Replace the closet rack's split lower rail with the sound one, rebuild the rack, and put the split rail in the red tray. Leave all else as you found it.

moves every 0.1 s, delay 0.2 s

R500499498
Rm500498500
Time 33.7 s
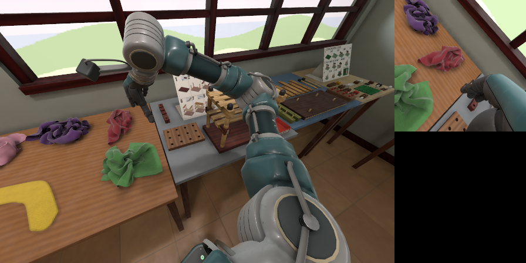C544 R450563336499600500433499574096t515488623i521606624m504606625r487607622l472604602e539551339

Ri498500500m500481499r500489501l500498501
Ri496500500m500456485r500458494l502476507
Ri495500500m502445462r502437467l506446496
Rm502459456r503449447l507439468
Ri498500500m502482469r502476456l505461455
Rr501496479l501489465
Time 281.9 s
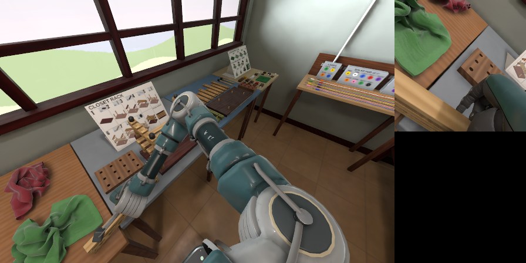C544 R420653294494600504415493553016t515525624i515567626m507543574r490540566l479539559e490563333

Rt501513497i502486496m500500497r500500497l501500497
Rt501515496m500500497r500500497l501501497
Ri502487496m500500497r500500497
R501500498m500500497r500500497l500500498
Rt501514497i502486496m500500497r500500497l500500498
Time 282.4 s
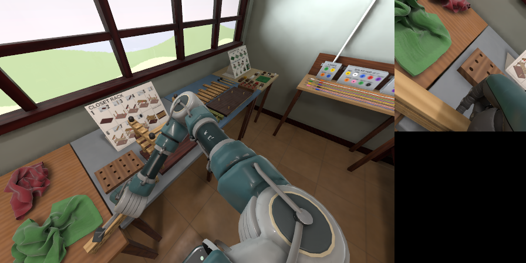C544 R420653294495600504415493553014t515526624i515566625m507543571r490540563l479539556e490563333

Rm500500497r500500497l500500498
hold
R500499499m500500497r500501497l500501498
hold
R500496499m500500497r500501498l500501498
R500490499
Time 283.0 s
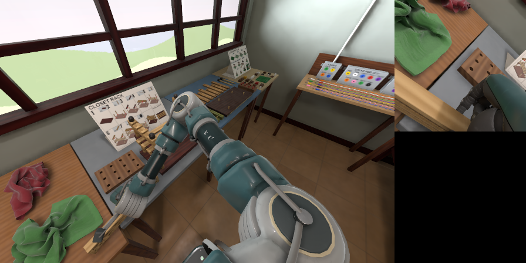C544 R420653294495600504415493553014t515526624i515566625m507543566r490540559l479540553e490563333

R499479499m500501498r499501499l500501499
R497469500e504477503
R493458503
R491450505m500501500r500501499e507462501
R489445506e509458500
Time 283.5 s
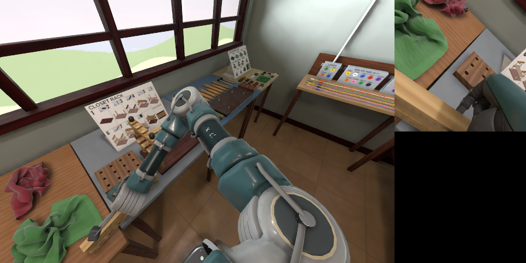C544 R420648294494600504415493553014t515526624i515566625m507544563r490542557l478541551e491558334

R488444506e508457497
R488444506501500501500e510460496
R488444506501501501500e511463495
R490444507501502502500e513467495
R490444510501502502500e515469495
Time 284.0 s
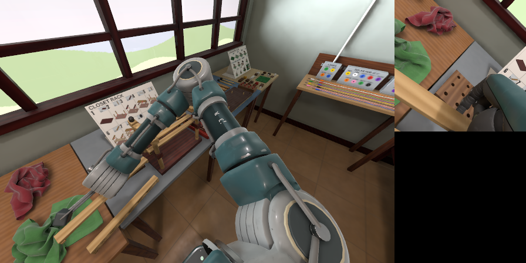C544 R414620298494600505416492553015t515526624i515566625m507545563r490543556l478542551e495538333

R494448516501502502500e520474496
R499452524502502502500e526479499
R506461532502502502500e533487503
R512470541502502502500e538495506
R518482546501502502500e542503507
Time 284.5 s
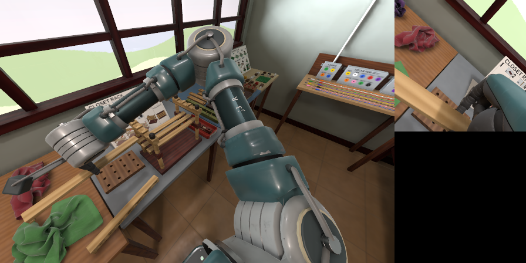C544 R411593305491599507418489556015t515526624i515566625m507545563r490543556l478542551e504524331

R522491549502502502500e543509508
R524497550502503503500e542514507
R524499550502503503500e541515505
R524501549502503502500e538515503
R524500549502502502500e535514501
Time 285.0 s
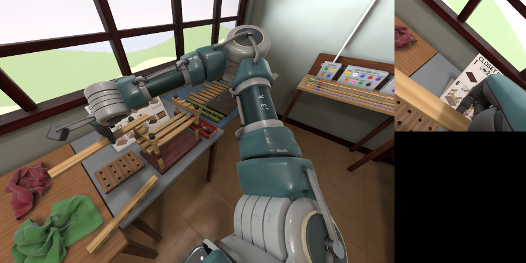C544 R420584329487599510420484558015t515526624i515566625m507545563r490543556l478542551e524525334

R524500549502502502500
R525500550502503503500
R525501550502503502500
R525500550502502502500e523511497
R524500549502502502500e519509497
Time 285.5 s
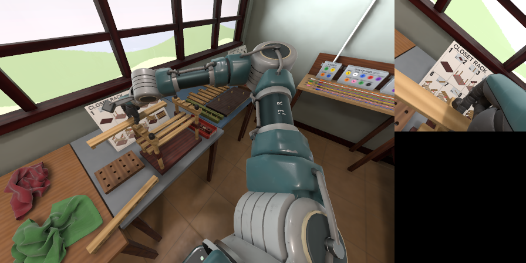C544 R430584352484598512423480561015t515526624i515566625m507545563r490543556l478542551e542532335

R523503549502502502500e515510498
R521510545502502502500e509512500
R517516539
R511520526502501501500
R506519514
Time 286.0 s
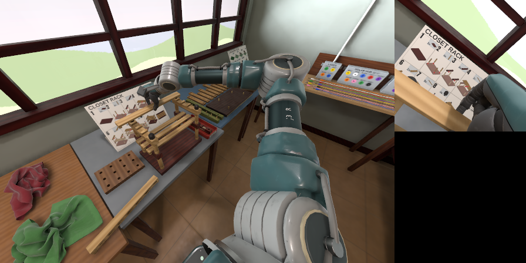C544 R444586380481597516427475563015t515526624i515566625m507545563r490543556l478542551e550538334

R502513504
R500505500
hold
R500499498500500500500
R500499498
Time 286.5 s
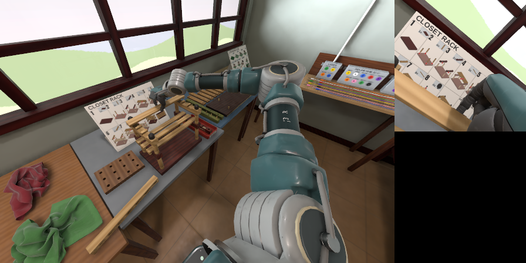C544 R447594389481597517427474563015t515526624i515566625m507545563r490543556l478542551e551541334

hold
hold
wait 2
R499498497
hold
hold
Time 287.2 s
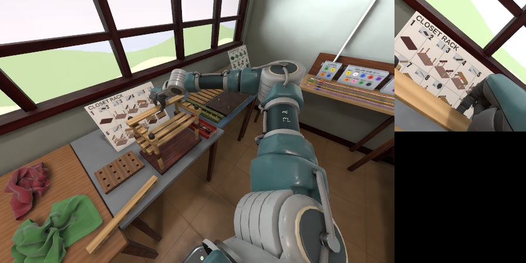C544 R447594389481597517427474564015t515526624i515566625m507545563r490543556l478542551e551541334

hold
hold
R499500500501500498500
R498501502501499495500
R498503502501499495500
R499504500501500497500
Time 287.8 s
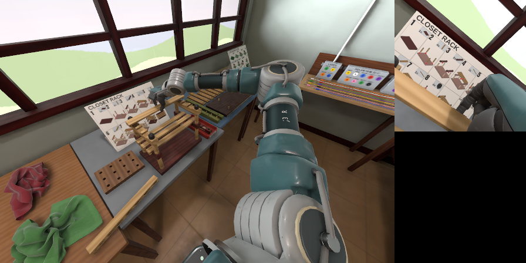C544 R446594389481597518427474563015t515526624i515566625m507545563r490543556l478542551e550541334

R500505499
R501504498
R501503499
R502502499
R502501500
